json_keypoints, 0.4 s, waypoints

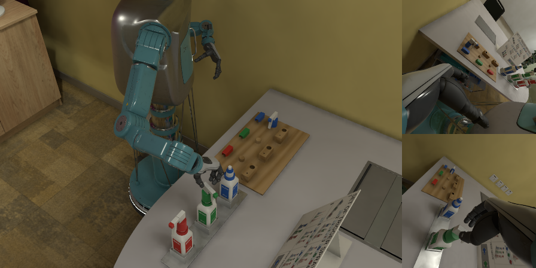R 304 -601 250, 0 -1 -100, 75 66 0, 23, tips 15 28 124, 21 66 126, 4 66 125. L 190 133 183, -32 -92 -22, -80 14 58, 96, tips 15 12 123, 21 -106 124, 4 -106 125. Base. Camera 428 -1448 1281, -12 71 -69, 99 16 -1
{"right": {"points": [303.2, -599.8, 370.3, 287.2, -614.7, 250.3, 319.9, -586.3, 250.2], "thumb": [15.1, 27.7, 124.3], "index": [21.0, 65.8, 125.7], "middle": [3.5, 66.1, 125.2]}, "left": {"points": [228.6, 243.1, 210.0, 143.6, 140.7, 216.9, 236.9, 124.4, 149.9], "thumb": [15.2, 12.0, 123.1], "index": [21.2, -105.7, 124.2], "middle": [4.1, -106.2, 125.3]}, "base": [0.0, 0.0, 0.000]}

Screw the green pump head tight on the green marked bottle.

{"right": {"points": [302.4, -601.0, 346.1, 286.2, -615.8, 226.1, 318.4, -585.9, 226.1], "thumb": [15.2, 26.7, 124.4], "middle": [3.6, 65.6, 125.1]}, "left": {"points": [229.0, 243.0, 209.6, 144.0, 140.6, 216.5, 237.2, 124.3, 149.5]}, "base": [-0.2, 0.0, 0.000]}
